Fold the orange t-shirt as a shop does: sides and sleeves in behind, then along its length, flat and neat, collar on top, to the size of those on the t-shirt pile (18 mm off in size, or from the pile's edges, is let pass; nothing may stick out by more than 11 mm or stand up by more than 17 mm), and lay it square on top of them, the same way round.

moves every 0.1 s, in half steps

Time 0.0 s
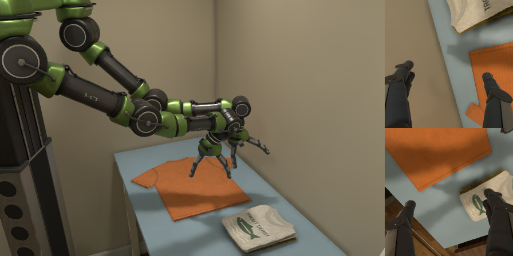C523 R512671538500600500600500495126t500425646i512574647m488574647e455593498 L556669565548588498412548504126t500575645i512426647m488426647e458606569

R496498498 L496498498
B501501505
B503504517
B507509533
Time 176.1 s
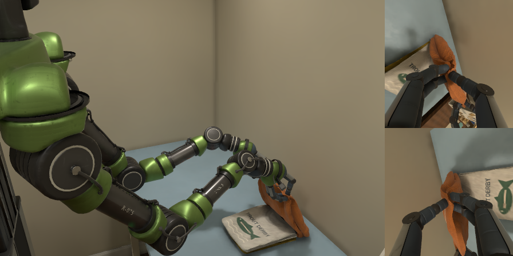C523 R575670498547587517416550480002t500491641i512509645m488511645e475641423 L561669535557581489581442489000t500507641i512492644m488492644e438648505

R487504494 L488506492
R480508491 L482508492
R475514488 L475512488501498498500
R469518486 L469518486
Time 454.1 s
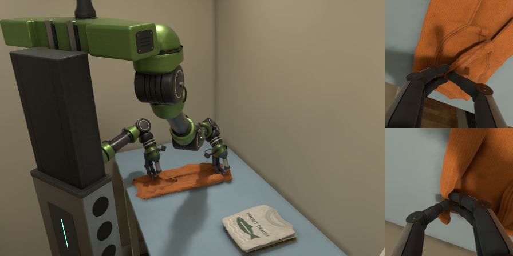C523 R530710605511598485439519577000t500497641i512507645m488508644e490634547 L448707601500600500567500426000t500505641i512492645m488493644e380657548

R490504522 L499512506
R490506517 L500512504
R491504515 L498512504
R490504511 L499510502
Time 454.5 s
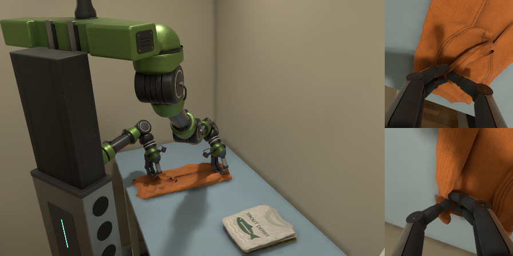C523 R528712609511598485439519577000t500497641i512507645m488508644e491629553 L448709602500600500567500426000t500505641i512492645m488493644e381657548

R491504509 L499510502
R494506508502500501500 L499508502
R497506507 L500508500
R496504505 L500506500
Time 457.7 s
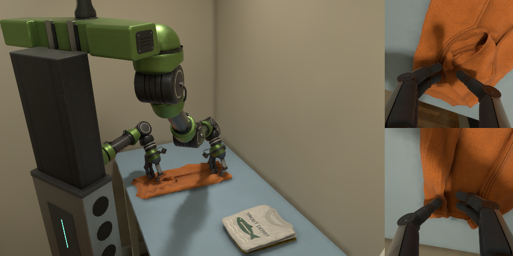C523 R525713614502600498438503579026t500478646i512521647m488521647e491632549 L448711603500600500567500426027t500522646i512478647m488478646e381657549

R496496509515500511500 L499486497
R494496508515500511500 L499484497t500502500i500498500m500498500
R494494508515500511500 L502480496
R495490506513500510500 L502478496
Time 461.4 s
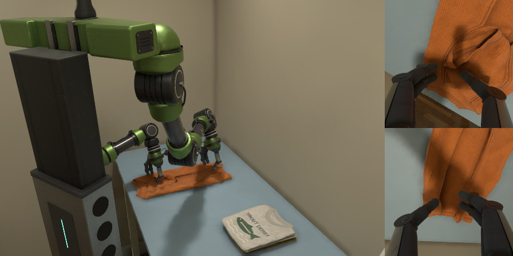C523 R515700610491599510434486574037t500472646i512526647m488526647e486644534 L446711604484597519562525426043t500531646i512471647m488470647e380657548

R486504483500498500500 L495506515502504501500
R487504485t500498500i500502500m500502500 L496502518
R487504485500498500500 L494500522
R487504485500498500500t500498500i500502500m500502500 L494500523500502500500
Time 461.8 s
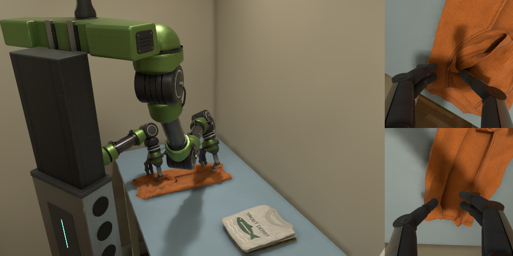C523 R513701608491599510433486573041t500471646i512528647m488528647e485646531 L446712608484597520561526425043t500531646i512471647m488470647e382657549

R487504485 L494498523
R487504485500498500500t500498500i500502500m500502500 L495498524
R488506483 L495498524
R488506483t500498500i500502500m500502500 L495498524
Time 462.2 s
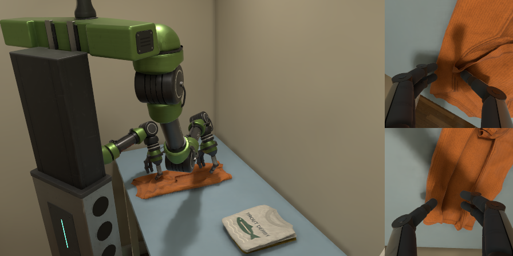C523 R511702605490599510432486572044t500469646i512530647m488530647e484647529 L445712612484597520560526424043t500531646i512471647m488470647e383657551

R490504484 L496498522
R489504486t500498500i500502500m500502500 L496498522
R487506485500498500500 L496498522
R487506485t500498500i500502500m500502500 L494500522
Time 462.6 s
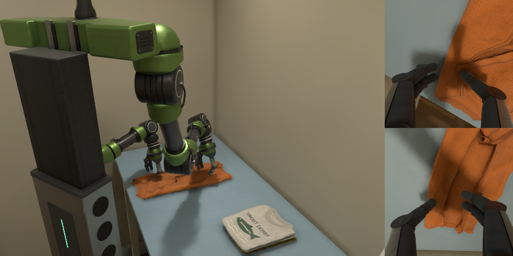C523 R509703603490599510432486572048t500467646i512531647m488532647e483648526 L444712616484597520560526424043t500531646i512471647m488470647e385657553

R487506485 L495500520
R490506484t500498500i500502500m500502500 L497500521
R490508484 L497498521
R490508484t500498500i500502500m500502500 L496496522
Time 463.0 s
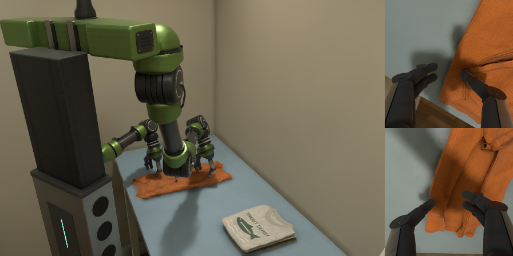C523 R507705601490599510432486572051t500465646i512533647m488533647e481650524 L444712620484597520560526424043t500531646i512471647m488470647e387657555

R489508486500498500500 L495496520
R489506486t500498500i500502500m500502500 L496494518498500499500
R490508484 L498492514
R488508483i500502500m500502500 L500492509497500497500
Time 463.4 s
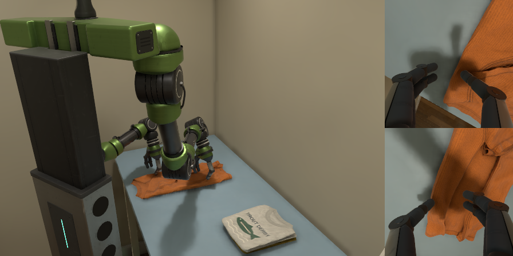C523 R505706599490599510431486571054t500463646i512535647m488535647e481651522 L443711623484597519560525424043t500531646i512471647m488470647e388657558

R488510483 L500490504
R490508484t500498500i500502500m500502500 L500488500497500497500
R491508487 L500484500495498496500
R491508487i500502500 L501480498494498495500
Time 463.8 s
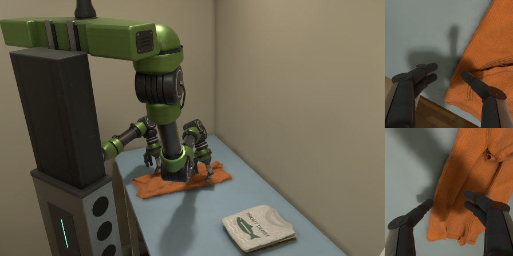C523 R504708596490599510431486571058t500462646i512536647m488537647e480652519 L444709624487598517561522424043t500531646i512471647m488470647e389657558

R492506488 L501478498494498495500
R493506490 L501476498494498495500
R495504491 L501476498494496495500
Rm500501500 L499478497494496495500
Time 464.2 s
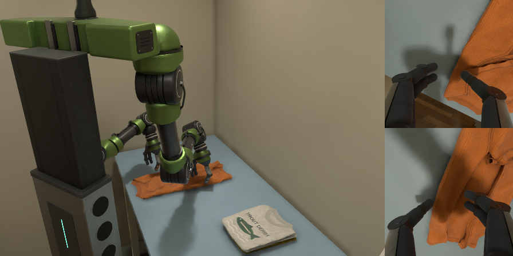C523 R502709595490599510431486571058t500462646i512537647m488537647e479652517 L444705624489599513563517424043t500531646i512471647m488470647e389657559

R496502494 L501482498
L499488497
L499492497498500499500
hold
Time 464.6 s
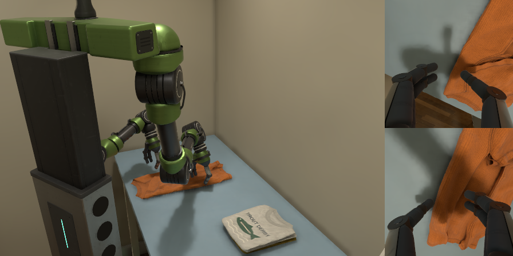C523 R502709595490599510431486571059t500462646i512537647m488538647e479652517 L444703623491599511564514424043t500531646i512471647m488470647e389657560

hold
hold
R499500497
R498504499502500501500
R496508500504500502500
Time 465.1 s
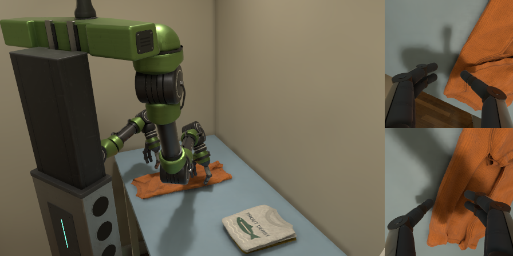C523 R502710595490599510431486571059t500462646i512537647m488538647e479653517 L444703623491599511564514424043t500531646i512471647m488470647e389657560

R495510502
R493510501503500503500
R492510503503500503500
R491510505505500504500
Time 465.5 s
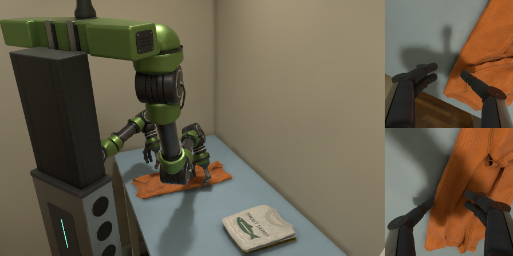C523 R501712595488599512431483571059t500462646i512537647m488538647e479653516 L444703623491599511564514424043t500531646i512471647m488470647e389657560

R492510507
R491508509
R490506511502500501500
R490504511
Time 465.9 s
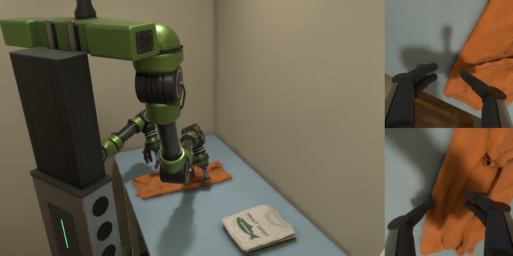C523 R499713597487598513431482570059t500462646i512537647m488538647e479652517 L444703623491599511564514424043t500531646i512471647m488470647e389657560

R490502511502500501500
R492498512
R492498512
R492498512
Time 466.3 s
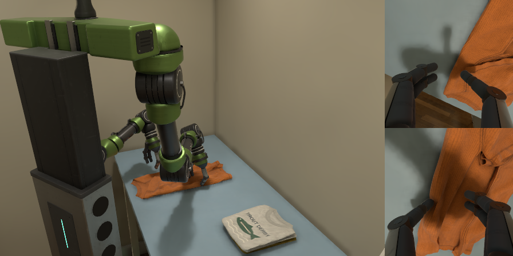C523 R498713600487598514432481570059t500462646i512537647m488538647e479652519 L444703623491599511564514424043t500531646i512471647m488470647e389657560

R492500512
R492498512
R494498513
R495498511
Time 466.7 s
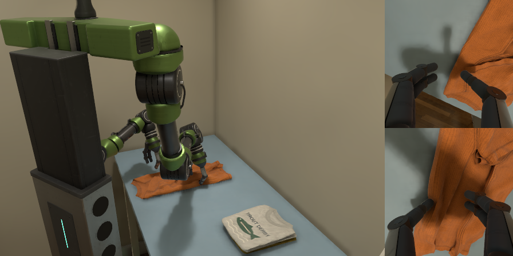C523 R497713602487598514431481570059t500462646i512537647m488538647e479651521 L444703623491599511564514424043t500531646i512471647m488470647e389657560

R495498511
R493494510
R493490510
R496486505
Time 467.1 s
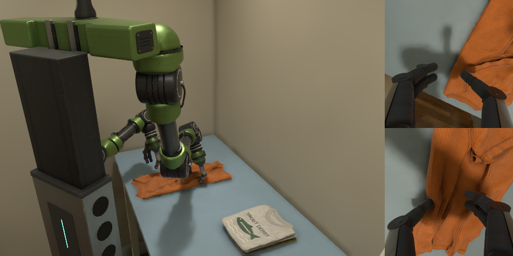C523 R496712604487598514432481570059t500462646i512537647m488538647e479650523 L444703623491599511564514424043t500531646i512471647m488470647e389657560

R497486501
R498482499500498500500
R499480497500496500500
R501478498
